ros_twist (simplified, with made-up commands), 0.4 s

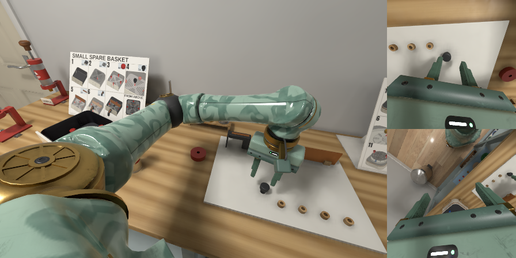R 347 -222 349, 0 0 -100, 0 100 0, 110. L 467 166 76, -1 0 -100, -32 95 0, 42. Base. Head 52 37. Camera 144 68 449, 49 62 -61, 78 -62 0

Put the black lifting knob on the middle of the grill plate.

right_twist: {linear: {x: 0.000, y: 0.000, z: 0.000}, angular: {x: 0.00, y: 0.00, z: 0.00}}
right_gripper: {position: 0.110}
left_twist: {linear: {x: 0.007, y: -0.013, z: -0.004}, angular: {x: 0.00, y: 0.00, z: 0.00}}
left_gripper: {position: 0.042}
cmd_vel: {linear: {x: 0.000, y: 0.000}, angular: {z: 0.000}}
head: {pan: 0.00, tilt: 0.00}
